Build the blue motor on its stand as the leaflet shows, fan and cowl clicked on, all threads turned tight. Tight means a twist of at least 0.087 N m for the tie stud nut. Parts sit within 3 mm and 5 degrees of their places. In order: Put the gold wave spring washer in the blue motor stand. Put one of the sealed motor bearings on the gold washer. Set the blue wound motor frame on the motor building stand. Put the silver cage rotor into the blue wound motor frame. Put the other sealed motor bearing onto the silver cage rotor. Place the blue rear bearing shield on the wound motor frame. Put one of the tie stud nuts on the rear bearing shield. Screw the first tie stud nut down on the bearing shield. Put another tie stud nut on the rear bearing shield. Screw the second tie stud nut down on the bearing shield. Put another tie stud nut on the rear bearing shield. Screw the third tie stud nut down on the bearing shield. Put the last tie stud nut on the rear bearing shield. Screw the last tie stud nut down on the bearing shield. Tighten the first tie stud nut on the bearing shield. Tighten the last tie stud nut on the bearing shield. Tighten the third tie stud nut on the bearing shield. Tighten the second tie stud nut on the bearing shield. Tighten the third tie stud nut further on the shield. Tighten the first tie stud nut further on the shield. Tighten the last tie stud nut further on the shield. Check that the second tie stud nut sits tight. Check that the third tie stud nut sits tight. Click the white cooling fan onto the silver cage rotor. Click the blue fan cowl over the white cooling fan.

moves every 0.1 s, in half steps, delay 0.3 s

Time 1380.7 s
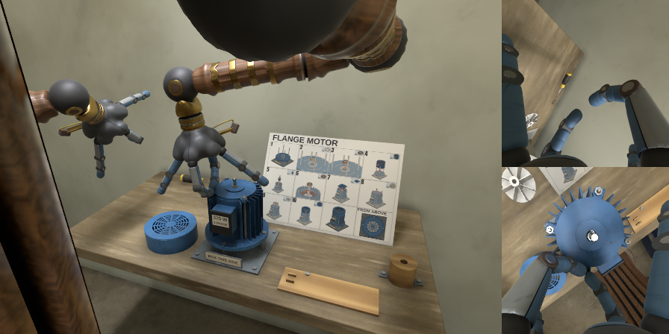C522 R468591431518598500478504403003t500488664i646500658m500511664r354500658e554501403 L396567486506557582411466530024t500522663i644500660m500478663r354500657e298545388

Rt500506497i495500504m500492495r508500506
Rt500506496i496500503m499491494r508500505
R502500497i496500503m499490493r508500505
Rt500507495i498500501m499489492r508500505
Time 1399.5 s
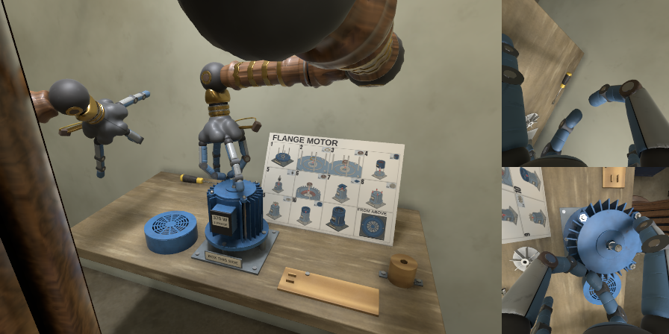C522 R477591452508598480407500464005t500488663i616500677m503513664r384500677e554507402 L396567486506557582411466530024t500522663i644500660m500478663r354500657e298545388

Rt500490500i515500492m498507500r484500491
Ri520500488r483500490
Rt500497500i520500488m498503500r484500490
R502498497i516500489r486500490
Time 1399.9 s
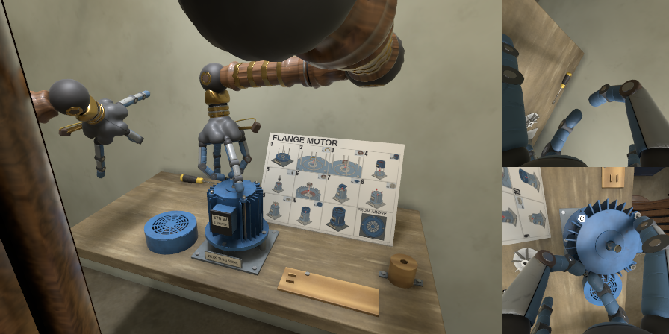C522 R477592452508598481406501465013t500484663i618500676m503517663r382500676e554507402 L396567486506557582411466530024t500522663i644500660m500478663r354500657e298545388

Ri510500492r489500492
Ri505500495r491500493
R501496498i503500497
Rr497500497
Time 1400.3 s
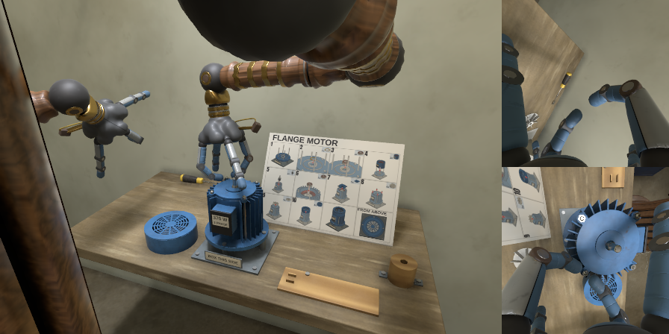C522 R477592452508598481406501465023t500479663i642500661m501521663r362500663e554507402 L396567486506557582411466530024t500522663i644500660m500478663r354500657e298545388

R501496496
R501496496m499500500
hold
hold
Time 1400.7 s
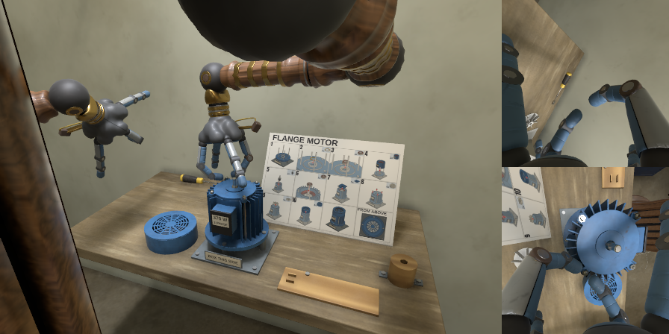C522 R477591452508598481406501465022t500479663i645500658m501521663r355500658e554507402 L396567486506557582411466530024t500522663i644500660m500478663r354500657e298545388

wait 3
Lt500503502i502500498m500498502r501500501
Lt500520512i495500504m500481512r509500507
Lt500544519i482500513m500456519r521500515
Lt500568515i472500516m500426515r530500519
Lt500564504i476500512m500431504r527500515
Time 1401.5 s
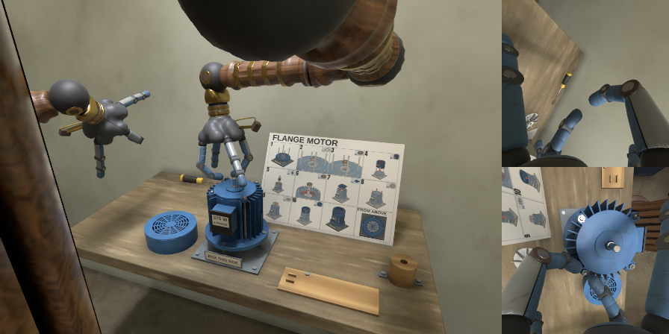C522 R477591452508598481406501465022t500479663i646500658m500521663r354500657e554507402 L396567486506557582411466530025t500522663i643500660m500478663r354500658e298545388

Lt500543496i485500505r518500508
hold
hold
hold
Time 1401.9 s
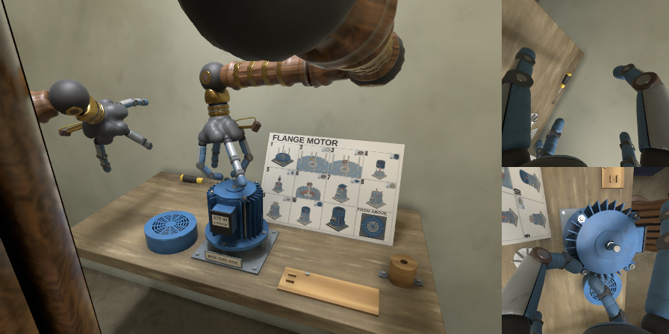C522 R477591452508598481406501465022t500479663i646500658m500521663r354500657e554507402 L396567486506557582411466530162t500590683i615500678m500409684r382500676e298545388

hold
R501470498 L511504498499500497500t500492500i495500500m500504499r505500500
R506442494 L520510499499500494500t500487500i489500500m500510499r510500499
R534432482508498496500e536458485 L523510501499500494500t500488500i488500500m500511500r511500500
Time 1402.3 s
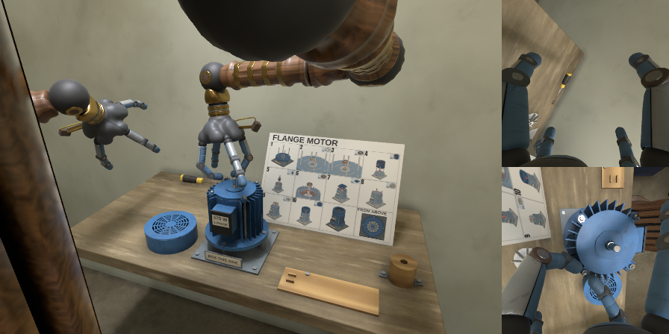C522 R477591452508598481406501465022t500479663i646500658m500521663r354500657e554507402 L396567486506557582411466530196t500610679i610500679m500391679r391500679e298545388

R567442468517498489500e561448469 L523510501499500494500t500492500i488500500m500511500r511500500
R599460453523498487500e583452447 L524510499499500494500t500495500i488500500m500512500r512500500
R617478443527498484500 L527512499500500493500t500496500i488500500m500511500r511500500
R624486440529498481500 L532516499498498492500t500495500i488500500m500511500r511500500
